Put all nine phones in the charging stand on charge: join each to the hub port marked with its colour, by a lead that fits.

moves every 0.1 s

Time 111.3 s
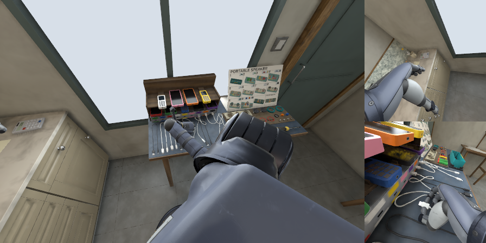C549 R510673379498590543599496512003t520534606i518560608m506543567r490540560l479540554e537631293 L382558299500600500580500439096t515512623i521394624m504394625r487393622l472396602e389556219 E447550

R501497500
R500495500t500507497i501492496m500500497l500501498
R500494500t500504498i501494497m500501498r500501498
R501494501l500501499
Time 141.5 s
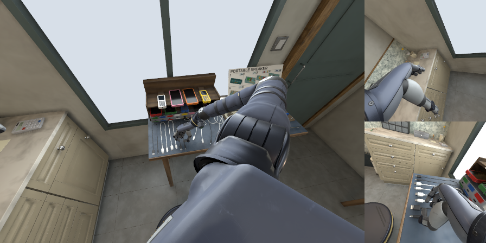C549 R501663343492591458400496509007t518531606i518564608m506543575r490540566l479539559e580566339 L382557299500600500580500439096t515512623i521394624m504394625r487393622l472396602e389556219 E447550

R498506492500478499500
R499506494500483500500
R499506495500489500500
R499505497500495500500
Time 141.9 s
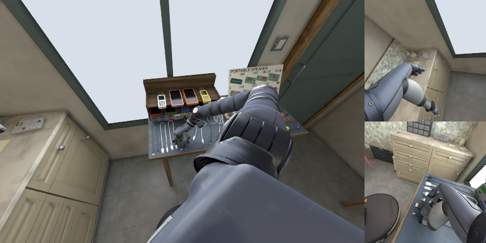C549 R501666341502591458401496487007t518531606i518564608m506543575r490540566l479539559e577574339 L382558299500600500580500439096t515512623i521394624m504394625r487393622l472396602e389556219 E447550

R500503499
R500502500
R500501500500500500500
hold
R500500500
hold
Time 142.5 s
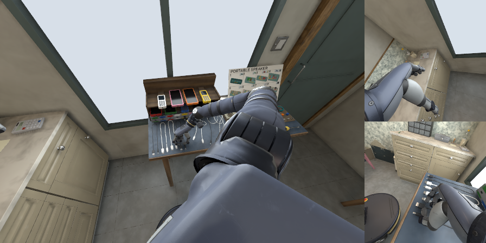C549 R501667341503591458401496486007t518531606i518564608m506543575r490540566l479539559e577576339 L382558299500600500580500439096t515512623i521394624m504394625r487393622l472396602e389556219 E447550

hold
R498504495
R496509491500501500500
R496509493
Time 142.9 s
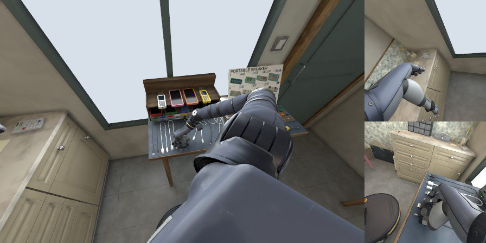C549 R500669338502590457401496487007t518531606i518564608m506543575r490540566l479539559e577577338 L382558299500600500580500439096t515512623i521394624m504394625r487393622l472396602e389556219 E447550

R499507497
R500505500
R500504500
R501504499t499499501
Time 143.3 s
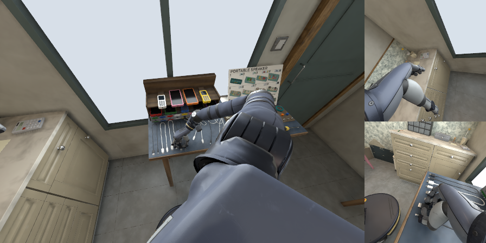C549 R499671339502591458401496487007t519532605i518564608m506543575r490540566l479539559e576579338 L382558299500600500580500439096t515512623i521394624m504394625r487393622l472396602e389556220 E447550

hold
hold
Rt498497502
Rt499502502i501495500
Rt499503502
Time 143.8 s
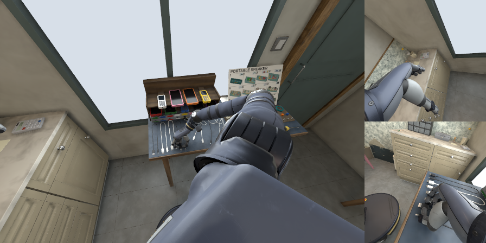C549 R499671339502591458401496487006t518532605i518563608m506543575r490540566l479539559e576579338 L382558299500600500580500439096t515512623i521394624m504394625r487393622l472396602e389556219 E447550

Rt499503501i501494500
R501504499t499498500i500498499m500500499
Rt499500499i500496497m500500497r500500498l500501498
Rt499501499r500500497l500500497
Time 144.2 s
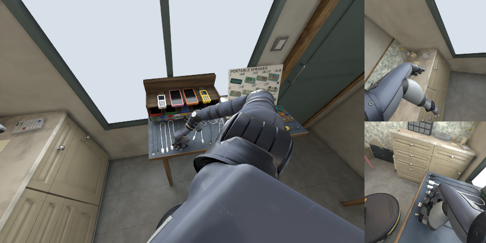C549 R499671339502591458401497487004t519533606i518560609m507544574r490540566l479539559e576579338 L382558299500600500580500439096t515512623i521394624m504394625r487393622l472396602e389556219 E447550

R501503500t499502500i501496498m500500497r500500497l501500497
R501501501m500500497r500500497l501500498
R501499503
R500498508m500500497r500501498l500501498
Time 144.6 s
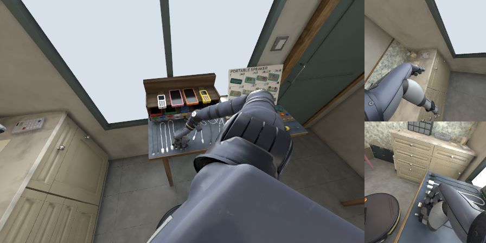C549 R499670339502591458401496487004t519533606i518559608m507544570r490540562l479539556e576579338 L382558299500600500580500439096t515512623i521394624m504394625r487393622l472396602e389556219 E447550

R498499514i500497499m500500497r500501498
R497500517i500498499
R497501518t500503498
R497506514m500500501
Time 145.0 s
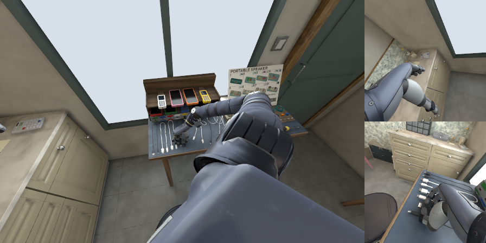C549 R498670346502590457401496487004t518533607i518559608m507544567r490541560l479540554e574582339 L382557299500600500580500439096t515512623i521394624m504394625r487393622l472396602e389556219 E447550

R498510509r500501500l500500501
R499508505
R500505502
hold
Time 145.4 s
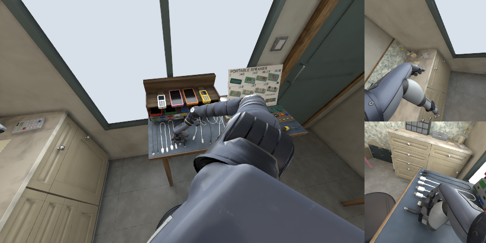C549 R498672349502590457401496487004t519533606i518560608m507544568r490542560l478540555e571585339 L382557299500600500580500439096t515512623i521394624m504394625r487393622l472396602e389556220 E447550

hold
Rt499504499i501495498
R501503501t499507497i502491496m500500499l500500499
Rt499511495i502488494m500501498r500500498l500501498
R500502501t499512495m500500497
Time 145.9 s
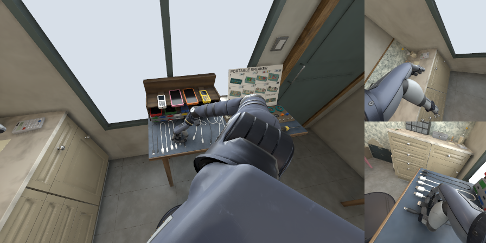C549 R498672349502591458401496487004t520533606i519560608m507544567r490542560l478540554e572584339 L382558299500600500580500439096t515512623i521394624m504394625r487393622l472396602e389556220 E447550

R500501501i502488494m500500497r500501497l501501498
R501500501m500501498l500501498
R501499501
R500498500
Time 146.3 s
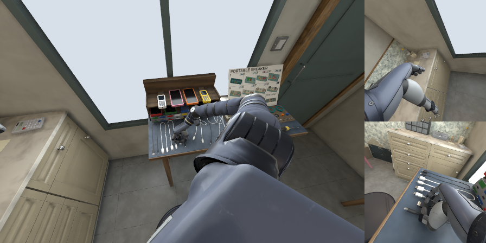C549 R498672349502591458401496487004t519533606i519560608m507545564r490542557l478542551e572584339 L382558299500600500580500439096t515512623i521394624m504394625r487393622l472396602e389556219 E447550

R500497499t500508496i501491495m500500499r499501499
R500496499t499505498i500493497
R500495500t500505498
R500494500
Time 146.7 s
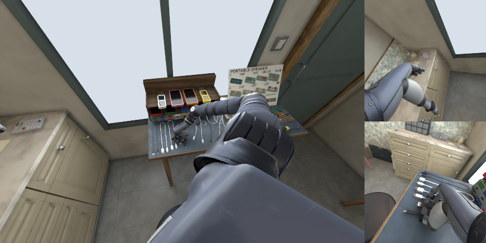C549 R498671349502591458401496487004t518533606i518560609m507545563r490543556l478542551e572583339 L382557299500600500580500439096t515512623i521394624m504394625r487393622l472396602e389556219 E447550

R500493500500503500500
R500491500500507500500
R501489499500515500500
R502488500500524500500
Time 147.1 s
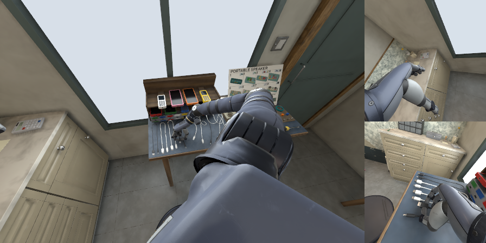C549 R498667349499591458400496495004t518533606i518560609m507545563r489543556l478542551e576577339 L382558299500600500580500439096t515512623i521394624m504394625r487393622l472396602e389556219 E447550

R501489501500530501500t500506497i501493496
R500492503500532501500
R501495505500529500500
R500496507500526500500t501508497i502492496
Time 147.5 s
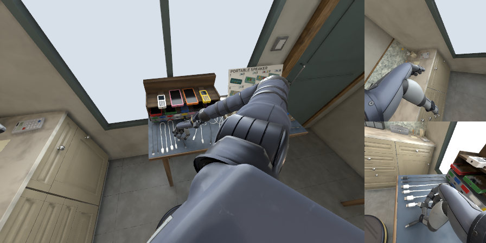C549 R497663350478590463410496543004t518533606i518560609m507545563r489543556l478542551e581564339 L382557299500600500580500439096t515512623i521394624m504394625r487393622l472396602e389556219 E447550

R499497508500525500500t501508496i502491495
R500497509500528500500i502492495
R502497511500531500500t500506498i501494497
R502497513500533500500t500507497i501493496
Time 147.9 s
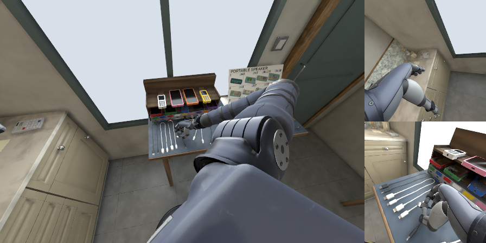C549 R497661355465590475436496577004t518533606i519559609m507545563r489543556l478542551e588567333 L382558299500600500580500439096t515512623i521394624m504394625r487393622l472396602e389556219 E447550

R500497514500533500500t500508496i501491495
R499498514500533500500t501509496i501490495
R499499513501534500500t501511495i502489494
R499501511501534500500t501512494i502488493
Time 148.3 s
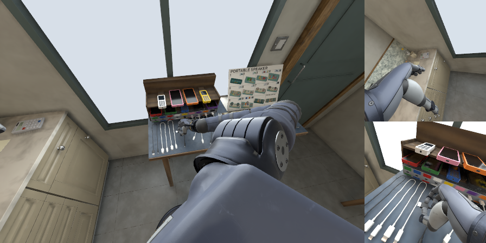C549 R497660361458590493476497597004t518533606i518559609m507545563r489543556l478542551e592582322 L382558299500600500580500439096t515512623i521394624m504394625r487393622l472396602e389556219 E447550

R499501512500534500500
R499502512500534500500
R498503512501533500500e469548480
R497503513501533500500e462543485
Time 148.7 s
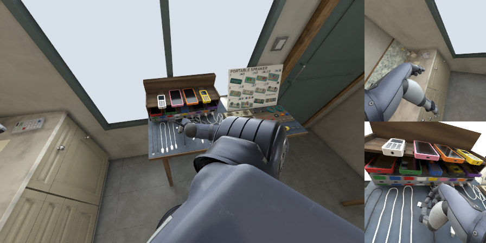C549 R497661368460590517533497594004t518533606i518559609m507545563r489543556l478542551e583605311 L382558299500600500580500439096t515512623i521394624m504394625r487393622l472396602e389556219 E447550

R497504514501534499500e455540488
R498505513500534499500e450537491
R498505514500534500500e448530495
R498506514501533500500e447523499
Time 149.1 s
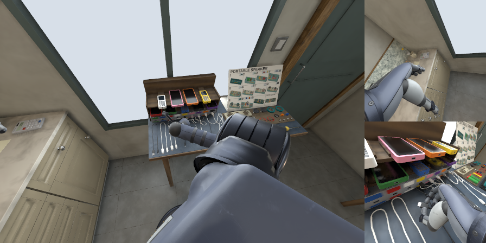C549 R497663374472590532571497570004t518533606i518559609m507545563r489543556l478542551e563620306 L382558299500600500580500439096t515512623i521394624m504394625r487393622l472396602e389556219 E447550

R497506514501531499500e448517502
R497506512500528499500e453511504
R498505510500524500500t501511495i502489494
R499504509500517500500t501510496i502491495
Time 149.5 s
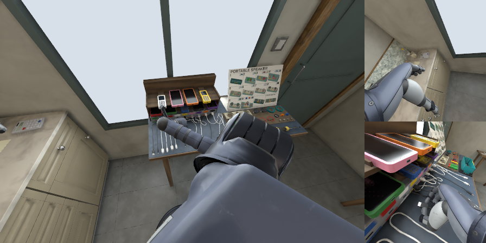C549 R496666380491590542596497527004t518533607i518559609m507545563r489543556l478542551e542626307 L382558299500600500580500439096t515512623i521394624m504394625r487393622l472396602e389556219 E447550

R499503508500511500500t500506497i501494497
R499501507500506500500
R499500508501503499500
R499500507t501506497
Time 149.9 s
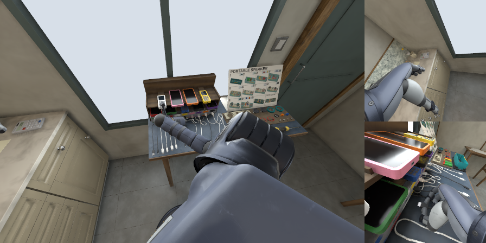C549 R496667384497590543599496516004t517533606i518560609m507545563r489543556l478542551e535625310 L382558299500600500580500439096t515512623i521394624m504394625r487393622l472396602e389556219 E447550

R499500505500500500500
R500500503
hold
hold
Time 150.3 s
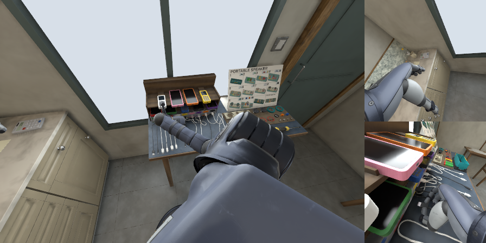C549 R496667385497590543599496516004t518533606i518559609m507545563r489543556l478542551e535625310 L382558299500600500580500439096t515512623i521394624m504394625r487393622l472396602e389556219 E447550

R500500501
R497500508
R495499515
R496499514
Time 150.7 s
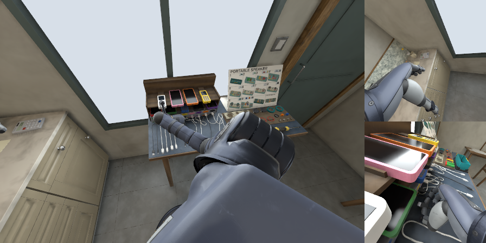C549 R495667389497590543599496516004t518533606i518559609m507545563r489543556l478542551e532624313 L382558299500600500580500439096t515512623i521394624m504394625r487393622l472396602e389556219 E447550

R498500509
R500500505
R500499504
R500500503
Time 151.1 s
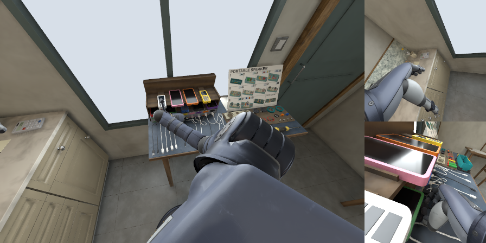C549 R494667392497590543599496516004t518533606i518559609m507545563r489543556l478542551e531623314 L382558299500600500580500439096t515512623i521394624m504394625r487393622l472396602e389556219 E447550

R499501503
R499500504502500501500
R498500504505500501500
R499500503507500501500t501507497i502493496
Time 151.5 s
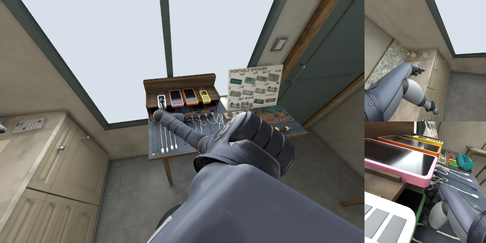C549 R494667393496589545599496516004t517533606i518560609m507545563r489543556l478542551e530623314 L382558299500600500580500439096t515512623i521394624m504394625r487393622l472396602e389556219 E447550

R499500503507500502500t501508496i502491495
R498500503t501509496i502490495
R499501502502500500500t502511495i502489494
Rt502512494i502488493
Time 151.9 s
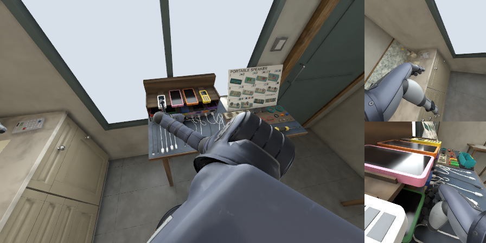C549 R493667394495585552599497515004t517533606i519560609m507545563r489543556l478542551e531624313 L382558299500600500580500439096t515512623i521394624m504394625r487393622l472396602e389556219 E447550

hold
Rt502509496i501490495
Rt501503499i501496499
R500500500t500499500i500501500
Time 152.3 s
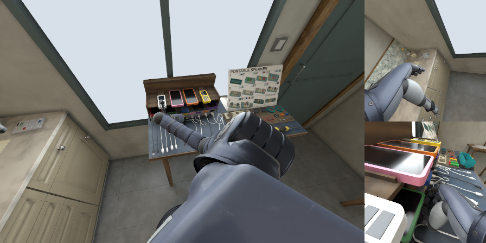C549 R493667394495585552599496515004t517533606i519560609m507545563r489543556l478542551e531624313 L382558299500600500580500439096t515512623i521394624m504394625r487393622l472396602e389556219 E447550

R500501500t500497500i500502500
R501502499498500500500t500496501i500504500
R501503495495500499500t500496500i500504500
R502504492493500499500t500499500i499504500m500499503r500499502l500499501
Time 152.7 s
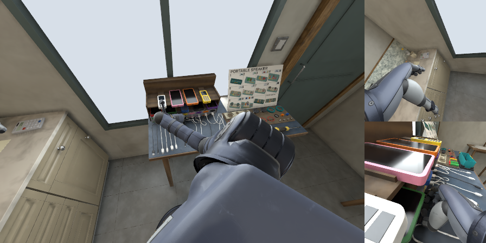C549 R494668393496587549599496515010t517529607i519563609m507545563r489543556l478542551e531624313 L382558299500600500580500439096t515512623i521394624m504394625r487393622l472396602e389556219 E447550

R503504491492500499500i499502499m500499507r500498505l501498505
R503503492493499499500i499500499m500498507r500499504l501499503
R502502495496500499500m500500506r501497504l501498503
Rm500500504r501498504l501498503
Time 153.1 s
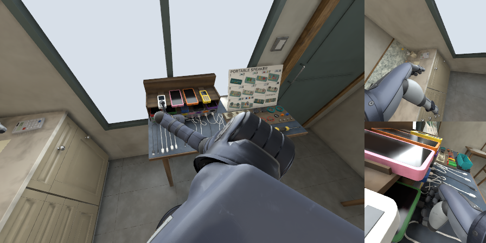C549 R495669389497591541599496516009t517529606i518565608m507543571r490541561l478540555e531624313 L382558299500600500580500439096t515512623i521394624m504394625r487393622l472396602e389556219 E447550

Rm500501503
hold
Rt500504500i500496500r499501502l500501502
Rt500505500i500495500
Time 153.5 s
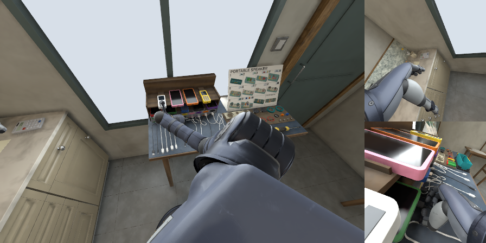C549 R495669389497591541599496516009t517530606i518564608m507544574r490540564l479539558e531624313 L382558299500600500580500439096t515512623i521394624m504394625r487393622l472396602e389556219 E447550

Ri500495500
Ri501495500r500500501
Rt501499500i501495500
Rt501496500i501495500
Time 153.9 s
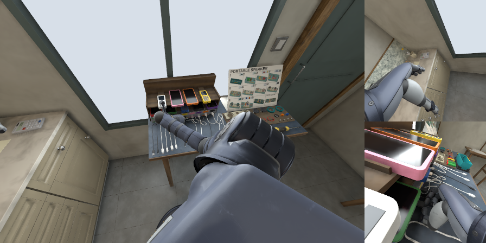C549 R495669389497591541599496516002t517533607i519557608m507544574r490540566l479539559e531624313 L382558299500600500580500439096t515512623i521394624m504394625r487393622l472396602e389556219 E447550

Rt501502498i501497498
R499499501t501511495i502491494m500500498r500500497l500500498
R498499502t501513494i502490493m500500497l501500497
R498499505t501512495i501490494m500500497r500500497
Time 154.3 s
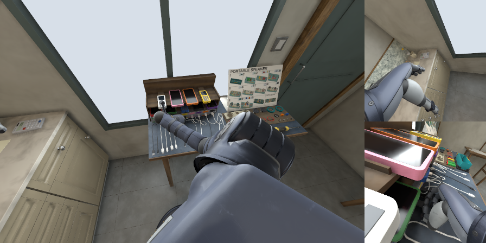C549 R495669390497591541599496516000t518538604i520553605m507544571r490540563l479539557e531624313 L382558299500600500580500439096t515512623i521394624m504394625r487393622l472396602e389556219 E447550

R498499507t501512494i501489494m500500497r500500497l501501497
R498499508500499500500t502514493i502487493m500500497r500500497
R497500509t502516491i502484490m500500497r500500497l500500498
R497501509t504518489i504482488m500500497r500501497l500500498
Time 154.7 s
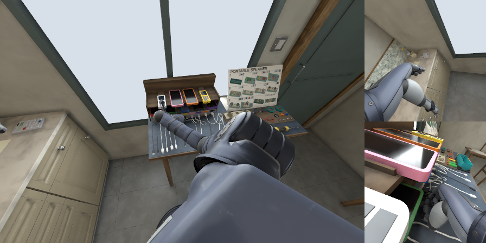C549 R495669391497591541599496516000t517539604i519553606m507544568r490540560l479540554e530623314 L382558299500600500580500439096t515512623i521394624m504394625r487393622l472396602e389556220 E447550

R497500508t504520487i505480486m500500497l500500498
Rm500500497r500501497l500501498e499496507
Rm500500497
Rm500501498r500501498l500501499
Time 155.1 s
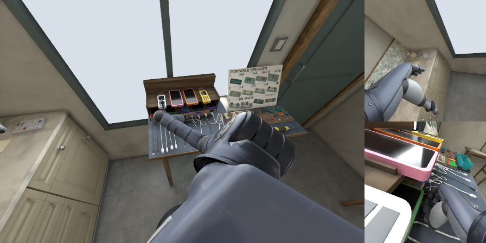C549 R494669392497591541599496516000t517540604i519552606m507544564r490541557l478541552e530623316 L382558299500600500580500439096t515512623i521394624m504394625r487393622l472396602e389556220 E447550

hold
hold
R499499505r500501500
R499499503t503514491i503486491m500500502r500500501l500500501
R499500501t501501499i500500498m500499503r500499506l501497503
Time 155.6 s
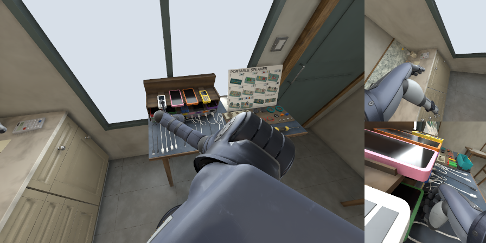C549 R494669391497591541599496516000t517540604i519552606m507545563r490542556l478541551e531623315 L382558299500600500580500439096t515512623i521394624m504394625r487393622l472396602e389556220 E447550

R500499500t501493502i499510501m499499509l500499504
R500497498t500491503i498511502m499499505l500499504
R501495496t500491503i498510502m500500503r500500502
R502495493t500495501i499503501m500500502r500500502
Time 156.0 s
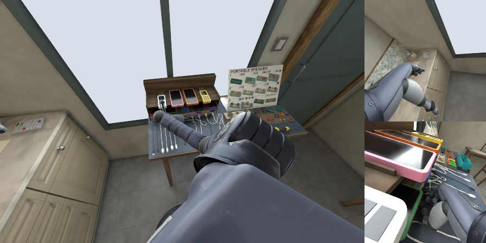C549 R494669390497591541599496516006t517532607i518562607m506544570r490541562l478539556e532623314 L382558299500600500580500439096t515512623i521394624m504394625r487393622l472396602e389556219 E447550

R502494490t500499499r500500502l501500502
R502493485500497500500t500501499m500500502r500500502
R502492481500493500500i500499500m500500502l500500502
R502492481500484500500t500501500m500500502r500499501
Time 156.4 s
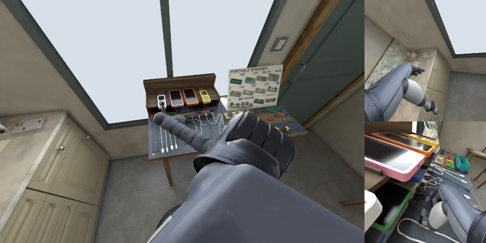C549 R495665383495591541598496521009t517530606i518564608m506544573r490541565l479539558e537625310 L382558299500600500580500439096t515512623i521394624m504394625r487393622l472396602e389556219 E447550

R502492481500474500500r500499501l500500501
R502494481500467500500e554491494
R501496482500464500500e558483498
R499497483500463500500e556477501
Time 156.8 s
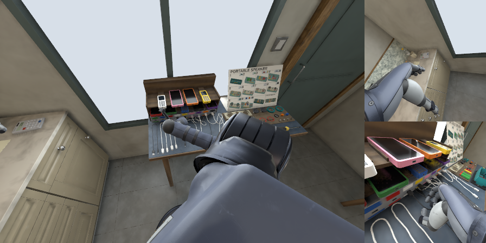C549 R495663376480591536582496558008t517531606i518564608m506543574r490540566l478539559e559621307 L382558299500600500580500439096t515512623i521394624m504394625r487393622l472396602e389556219 E447550

R498497484500463500500e553472505
R496497484500463501500e548466509
R495497485500463501500e542460514
R495497485500463501500e535456519
